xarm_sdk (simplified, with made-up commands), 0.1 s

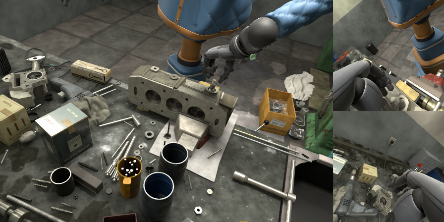R 524 79 367, 0 0 -100, 100 0 0, 96, tips 17 -13 122, 29 106 124, 6 107 125, -18 107 121. L 218 424 216, -1 0 -100, -24 97 0, 24, tips 17 -27 124, 25 -67 124, 6 -67 125, -13 -40 66. Camera 712 892 647, -42 -61 -68, -87 49 9
right.set_servo_cartesian([524.3, 79.0, 366.9, -179.8, 0.1, 90.0])
right.set_gripper_position(850)
right.move_thumb(16.8, -12.7, 121.9)
right.move_index(29.1, 105.9, 123.5)
right.move_middle(5.6, 107.0, 124.6)
right.move_ring(-18.0, 106.8, 121.1)
left.set_servo_cartesian([218.2, 423.9, 216.0, 179.8, -0.5, -166.2])
left.set_gripper_position(212)
left.move_thumb(16.9, -26.5, 123.6)
left.move_index(25.4, -67.3, 124.4)
left.move_middle(5.6, -66.6, 124.5)
left.move_ring(-13.1, -40.4, 66.5)

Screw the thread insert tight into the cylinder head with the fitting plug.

right.set_servo_cartesian([523.9, 78.9, 366.6, -179.9, 0.1, 90.0])
left.set_servo_cartesian([216.9, 423.2, 216.5, 179.7, -0.1, -144.3])
left.set_gripper_position(213)
left.move_thumb(16.9, -26.2, 123.7)
left.move_index(25.5, -68.1, 124.4)
left.move_middle(5.6, -66.0, 124.7)
left.move_ring(-13.3, -40.4, 66.6)
